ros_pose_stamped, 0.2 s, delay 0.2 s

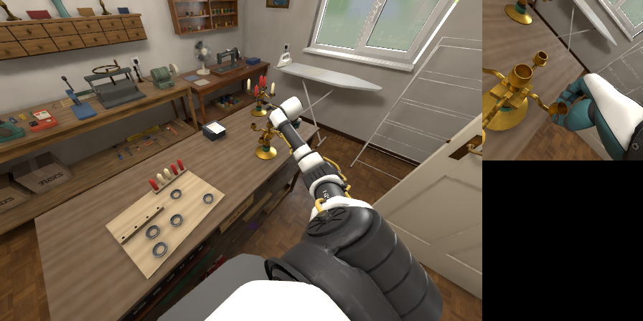R 464 -663 187, 1 -1 -100, 43 -90 2, 19, tips 16 30 126, 21 65 127, 3 62 128, -10 40 66, -21 39 60. Base. Head -37 46. Camera 56 -56 696, 55 -42 -72, -61 -79 0
pose: {position: {x: 0.4641, y: -0.6628, z: 0.1868}, orientation: {x: 0.976, y: 0.219, z: 0.005, w: 0.007}}
gripper: {position: 0.0190}
thumb: {thumb_x: 0.0157, thumb_y: 0.0297, thumb_z: 0.1260}
index: {index_x: 0.0211, index_y: 0.0649, index_z: 0.1274}
middle: {middle_x: 0.0031, middle_y: 0.0625, middle_z: 0.1277}
ring: {ring_x: -0.0098, ring_y: 0.0401, ring_z: 0.0663}
little: {little_x: -0.0212, little_y: 0.0393, little_z: 0.0599}
base: {forward: 0.0000, left: 0.0000, turn_left: 0.000}
head: {pan: -0.653, tilt: 0.800}

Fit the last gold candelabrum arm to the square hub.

pose: {position: {x: 0.4648, y: -0.6623, z: 0.1795}, orientation: {x: 0.976, y: 0.219, z: 0.002, w: 0.009}}
gripper: {position: 0.0040}
thumb: {thumb_x: 0.0158, thumb_y: 0.0540, thumb_z: 0.1182}
index: {index_x: 0.0203, index_y: 0.0533, index_z: 0.1242}
middle: {middle_x: 0.0040, middle_y: 0.0513, middle_z: 0.1233}
ring: {ring_x: -0.0099, ring_y: 0.0403, ring_z: 0.0657}
little: {little_x: -0.0206, little_y: 0.0385, little_z: 0.0592}
head: {pan: -0.652, tilt: 0.800}
